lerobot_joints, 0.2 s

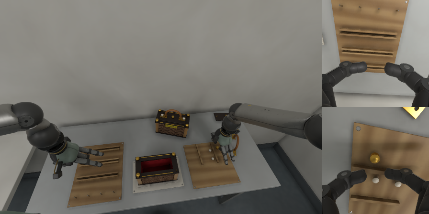R joints 73 32 -115 66 -53 0 -81, 561 -283 35, -1 0 -100, -88 -47 1, 26, tips 0 -22 129, 23 102 130, 0 21 131, -23 103 129. L joints 99 81 -123 128 -70 -14 57, 335 383 203, 0 0 -100, -22 98 0, 25, tips 0 23 129, 23 -102 129, 0 -20 130, -23 -102 129. Torso joints 929. Base. Camera 134 8 828, 66 6 -75, 9 -100 0
{"right_j1.pos": 73.0, "right_j2.pos": 32.1, "right_j3.pos": -115.0, "right_j4.pos": 66.3, "right_j5.pos": -53.4, "right_j6.pos": -0.3, "right_j7.pos": -80.6, "right_grip.pos": 20, "right_thumb_x.pos": 0.0, "right_thumb_y.pos": -22.3, "right_thumb_z.pos": 128.8, "right_index_x.pos": 23.0, "right_index_y.pos": 101.5, "right_index_z.pos": 130.2, "right_middle_x.pos": 0.0, "right_middle_y.pos": 21.2, "right_middle_z.pos": 130.6, "right_ring_x.pos": -23.0, "right_ring_y.pos": 102.8, "right_ring_z.pos": 128.8, "left_j1.pos": 99.2, "left_j2.pos": 81.0, "left_j3.pos": -123.3, "left_j4.pos": 128.5, "left_j5.pos": -69.7, "left_j6.pos": -13.8, "left_j7.pos": 57.1, "left_grip.pos": 20, "left_thumb_x.pos": 0.0, "left_thumb_y.pos": 22.7, "left_thumb_z.pos": 129.0, "left_index_x.pos": 23.0, "left_index_y.pos": -102.2, "left_index_z.pos": 128.9, "left_middle_x.pos": 0.0, "left_middle_y.pos": -19.8, "left_middle_z.pos": 130.1, "left_ring_x.pos": -23.0, "left_ring_y.pos": -102.5, "left_ring_z.pos": 129.3, "t1.pos": 928.7, "forward.pos": 0.0, "left.pos": 0.0, "turn_left.pos": 0.0}

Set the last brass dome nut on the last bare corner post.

{"right_j1.pos": 72.5, "right_j2.pos": 32.1, "right_j3.pos": -115.1, "right_j4.pos": 64.4, "right_j5.pos": -52.5, "right_j6.pos": 0.2, "right_j7.pos": -81.6, "right_grip.pos": 20, "right_thumb_x.pos": 0.0, "right_thumb_y.pos": -22.9, "right_thumb_z.pos": 129.0, "right_index_x.pos": 23.0, "right_index_y.pos": 102.4, "right_index_z.pos": 129.7, "right_middle_x.pos": 0.0, "right_middle_y.pos": 20.4, "right_middle_z.pos": 130.4, "right_ring_x.pos": -23.0, "right_ring_y.pos": 102.1, "right_ring_z.pos": 129.0, "left_j1.pos": 99.2, "left_j2.pos": 81.1, "left_j3.pos": -123.3, "left_j4.pos": 128.5, "left_j5.pos": -69.7, "left_j6.pos": -13.8, "left_j7.pos": 57.1, "left_grip.pos": 20, "left_thumb_x.pos": 0.0, "left_thumb_y.pos": 22.8, "left_thumb_z.pos": 129.1, "left_index_x.pos": 23.0, "left_index_y.pos": -102.3, "left_index_z.pos": 128.8, "left_middle_x.pos": 0.0, "left_middle_y.pos": -20.6, "left_middle_z.pos": 130.3, "left_ring_x.pos": -23.0, "left_ring_y.pos": -102.5, "left_ring_z.pos": 129.5, "t1.pos": 928.7, "forward.pos": 0.1, "left.pos": 0.0, "turn_left.pos": 0.0}
